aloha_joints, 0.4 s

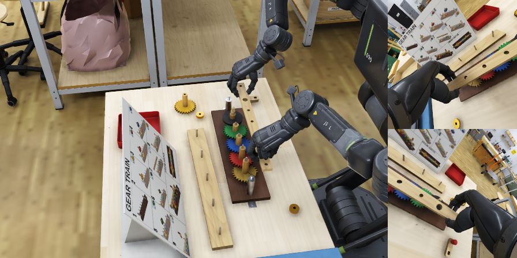R joints 107 42 -121 125 47 -66 97, 439 -147 144, 0 -1 -100, 100 0 0, 25, tips 15 27 124, 24 66 125, 6 66 125, -10 41 58, -22 41 52. L joints 87 49 -98 126 43 -77 85, 440 153 144, 0 0 -100, -100 0 0, 25, tips 15 -27 124, 24 -67 125, 7 -67 125, -10 -41 57, -21 -41 52. Torso joints 304. Base. Camera 734 971 1084, -8 -71 -70, -99 13 -2
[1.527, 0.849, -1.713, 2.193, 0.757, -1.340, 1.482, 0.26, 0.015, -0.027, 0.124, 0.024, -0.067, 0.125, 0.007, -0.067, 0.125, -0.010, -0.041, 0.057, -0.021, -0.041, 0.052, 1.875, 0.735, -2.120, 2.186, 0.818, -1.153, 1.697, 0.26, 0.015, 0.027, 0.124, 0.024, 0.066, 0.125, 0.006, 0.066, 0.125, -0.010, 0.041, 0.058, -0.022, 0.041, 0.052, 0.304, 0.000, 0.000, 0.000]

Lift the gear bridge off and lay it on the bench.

[1.420, 0.887, -1.777, 2.412, 0.582, -1.456, 1.648, 0.11, 0.017, -0.047, 0.118, 0.023, -0.058, 0.123, 0.006, -0.058, 0.122, -0.010, -0.042, 0.056, -0.021, -0.041, 0.051, 1.780, 0.757, -2.170, 2.403, 0.627, -1.304, 1.892, 0.10, 0.017, 0.048, 0.118, 0.023, 0.056, 0.122, 0.005, 0.057, 0.121, -0.010, 0.042, 0.056, -0.021, 0.041, 0.051, 0.305, 0.000, 0.000, 0.000]
